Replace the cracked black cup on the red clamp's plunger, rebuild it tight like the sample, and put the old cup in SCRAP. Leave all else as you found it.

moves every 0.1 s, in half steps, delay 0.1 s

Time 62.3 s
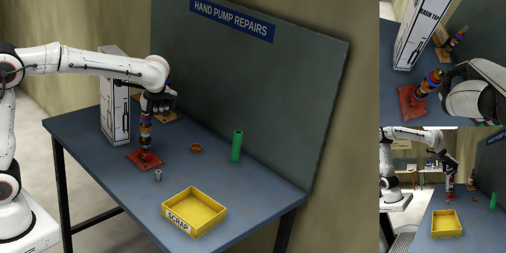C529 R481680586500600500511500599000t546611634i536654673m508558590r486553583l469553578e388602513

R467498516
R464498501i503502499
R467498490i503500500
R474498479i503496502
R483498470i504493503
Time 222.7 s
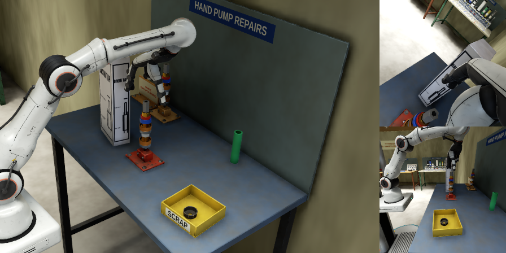C529 R474661607501600500421500562136t521485675i534649677m509649678r486556592l470555584e418617536

R499512497t500516501i500488501m500487500
R499516497t500513500i500491499m500488500
R499518497t500512500i500496498m500488500
R499522497t500514500i500495499m500488500
R501524498t500515500i500489500m500488500
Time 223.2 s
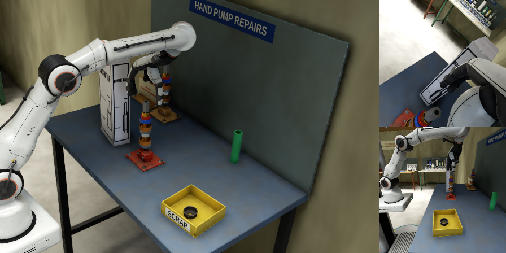C529 R474664607501600500421500562107t521505676i534635678m509631678r486557594l470556585e417617535

R502522496t500512500i500488500m500488500
R499518497t500510500i500489500m500488500
R499514497t500509500i500488500m500488500
R499510497500498500500t500508500i500488500m500488500
Rt500508500i500488500m500488500
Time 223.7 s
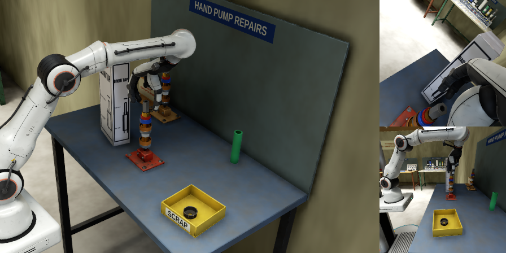C529 R474670607501600500421500562071t521523677i533619678m509612678r486557594l470556585e417616535

Rt500508500i500488500m500495500
Rt500501500i500488500m500495500
Rt500502500i500495500m500497500
Rt500498500m500500501
Rt500505499i500499499m500498499r500500499l500500499
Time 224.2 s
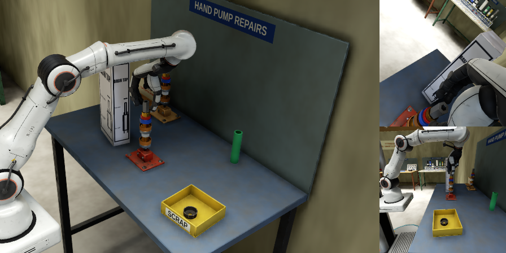C529 R474671607500600500421500561048t521531677i533600678m509600678r486557594l470556585e417616535

Rt500503500i500495500m500496500r499500500
Rt500504500m500495500
Rt500503500m500496500r500500501
Rt500504500i500495500m500495500
Ri500495500m500495500
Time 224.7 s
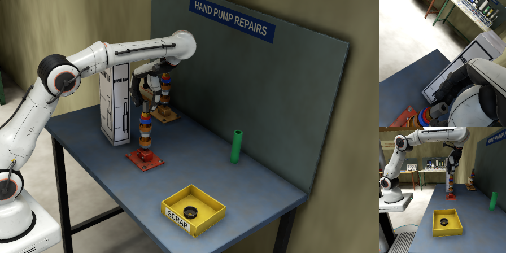C529 R474671607500600500421500561039t522535676i533597678m509595678r486557594l470556584e417616535

Rt500503500i500495500m500495500
Rt500503500i500495500m500495500
Rt500504500i500495500m500495500
Ri500494500m500495500
Rt500504500i500494500m500495500
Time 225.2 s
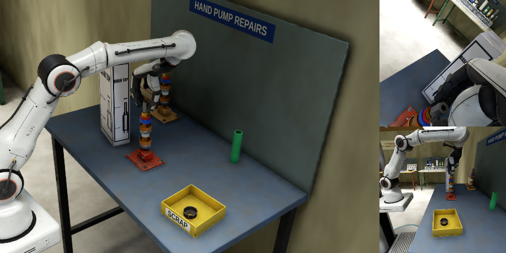C529 R474671607500600500421500561027t522540676i534589678m509588678r486557594l470556584e417616535

Rt499504500i500494500m500499500
Rt499504500i500494500
Rt500504500i500499499
Rt501509498i499494498m500493498r500500498
Rt502520494i498489496m499488495r500500496l501500496
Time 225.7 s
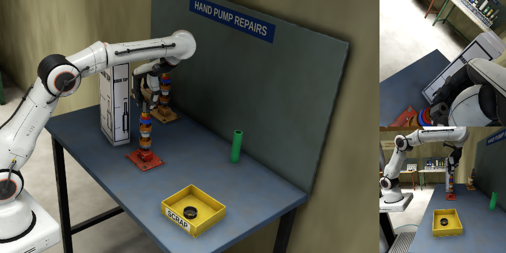C529 R474671607500600500421500561018t521545677i534583678m509586678r486557594l470556584e417616535

Rt502523492i497487495m499487494r500500496
Rt502524492i497486495m499486494r500500496l501501496
Rt502524492r500500496l501501496
Rt503527491i497485495m499484494r500500496
Rt503529489i497484494m499484493r500501496l500501497
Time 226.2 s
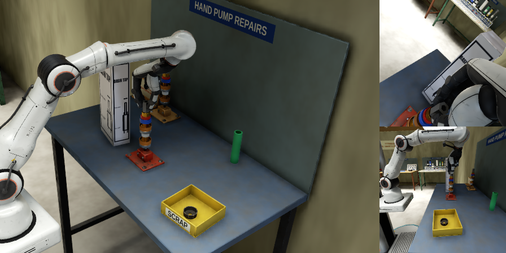C529 R474671607500600500421500561014t522547676i533581678m509584678r486557588l470557578e417616535

R501498498500502500500t503533487i497483493m499482492r500501496l500501497
R501500498500526500500r500501496l500501497
R499498497501556498500r499501496l500501497
R499498497501568498500i496484494l500501497
R501498498503548499500
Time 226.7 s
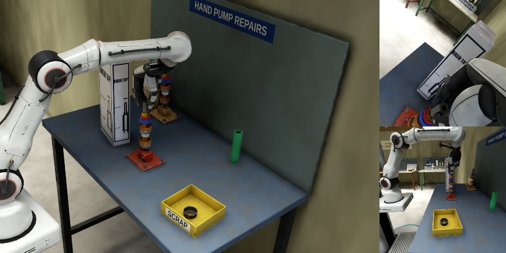C529 R474671606500600499439500579013t517548676i534579677m508585679r486558582l469559574e412612531

Rt510532488m499479491r500502499l500501499
hold
Rt513532488i497487495m499479490r500502499
Rt510525492i498490496m500484493
Rt503508498i499496499m500495498r499500500
Rt499499500i499500500m500501500r500499500
Rt499498500i499501500m500501500
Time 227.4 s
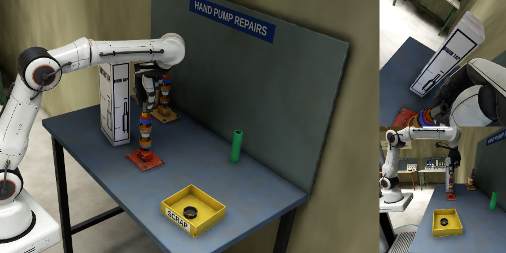C529 R474671606500600501451499587014t515547676i535579678m508586679r486560580l469560572e406609527

Rt500498500i499502500m500502500
Rt500498500i499502500m500502500
Rt501495500i500508500m500505500r500499502l500499502
Rt504490501i501516500m501510499l501498505
Rt505486501i501525500m501515499r500499508l501497507
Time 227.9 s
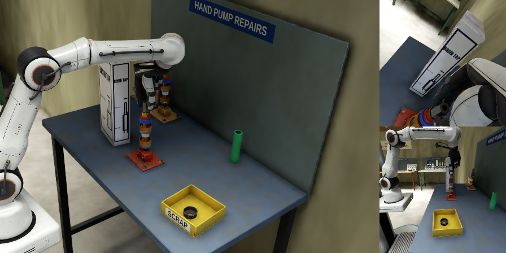C529 R474671606500600501451500587024t515543676i534584678m508591679r486558581l469559573e406609527

Rt505484501i498526499m501515499l500499504
Rt503490500i499513500r500499505l501497505
Ri499503500m500504500r500500503l501498504
Ri500497501r500500503l501498504
Rr500500503
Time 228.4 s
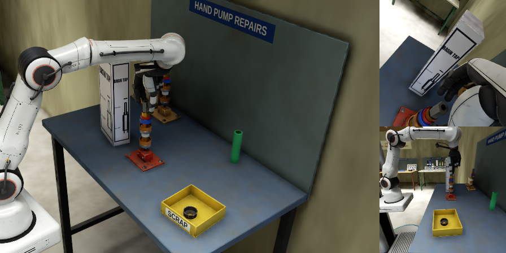C529 R474671607500600501451500587060t521527677i534609678m509607678r486557589l470555582e406609527

R498494499r500500503l500501502
R499476497r500500503
R497456497
R500440496
R503436493
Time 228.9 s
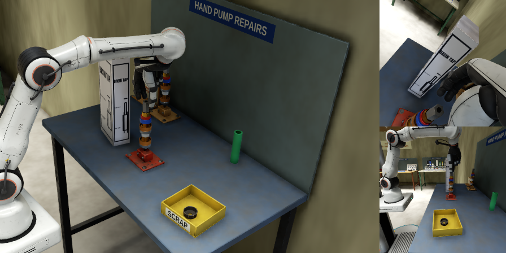C529 R474665606501600501451500587060t521526677i533607678m509607678r486557594l469556584e406609527

R523452473
R543472454
R558484441
R561488438
R559490437
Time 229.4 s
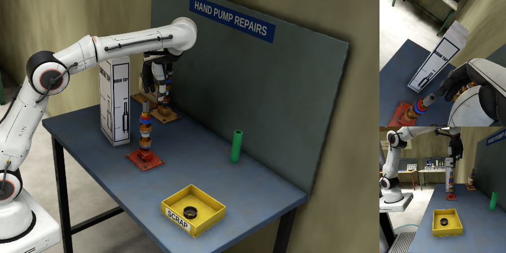C529 R484655597501600501451499587060t521526677i533607678m509607678r486557594l469556584e412611526

R557492438
R547492449
R534494463
R515496481
R504498491
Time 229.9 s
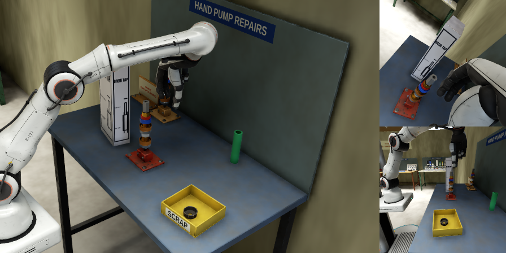C529 R497653584500600501451499587060t521526677i533607678m509607678r486557594l469556584e422617524

hold
R498500499498500499500
hold
hold
hold
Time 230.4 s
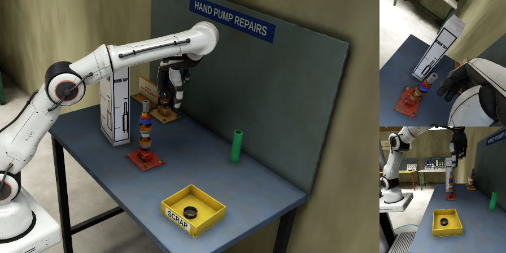C529 R497653583500600500451500587060t521526677i533607678m509607678r486557594l469556584e423617525

hold
hold
hold
hold
hold
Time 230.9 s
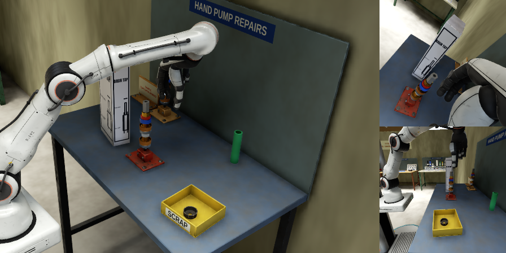C529 R497653583501600500451500587060t521526677i533607678m509607678r486557594l469556584e423617525

hold
hold
hold
hold
hold
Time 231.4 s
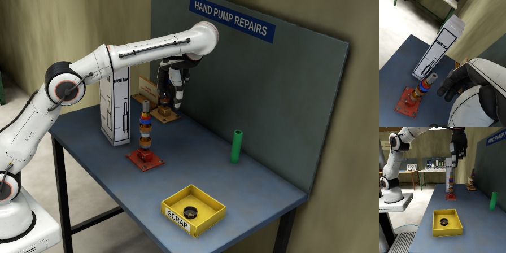C529 R497653583501600500451500587060t521526677i533607678m509607678r486557594l469556584e423617525

done
